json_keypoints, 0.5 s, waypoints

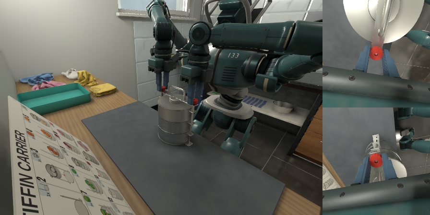R 407 -81 210, 0 1 -100, -100 -1 0, 25. L 405 84 210, 1 1 -100, -100 5 -1, 27. Base. Camera 815 368 433, -59 -66 -47, -75 66 1
{"right": {"points": [406.7, -82.0, 329.8, 429.4, -81.2, 209.8, 384.1, -81.5, 209.8]}, "left": {"points": [404.6, 82.7, 330.0, 381.8, 84.7, 209.9, 428.7, 82.3, 210.1]}, "base": [0.0, 0.0, 0.000]}

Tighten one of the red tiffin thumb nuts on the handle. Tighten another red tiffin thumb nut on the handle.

{"right": {"points": [406.7, -81.4, 328.0, 433.8, -78.6, 207.9, 378.8, -84.7, 208.1]}, "left": {"points": [405.6, 83.7, 329.7, 374.2, 82.7, 209.8, 436.1, 85.8, 209.6]}, "base": [-0.1, 0.1, 0.000]}
